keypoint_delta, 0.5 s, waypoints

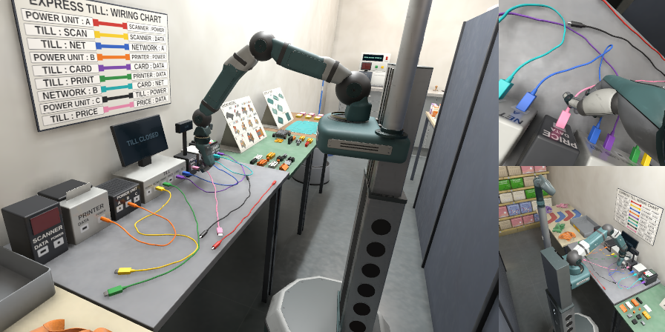R -193 498 1229, -50 80 34, 66 60 -45, 0, tips 54 53 113, 20 46 119, 5 37 70. Base. Camera 1343, 2 36 93, 100 -5 0

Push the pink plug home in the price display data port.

R500506501t500500500i500500500m500500500 B500500500
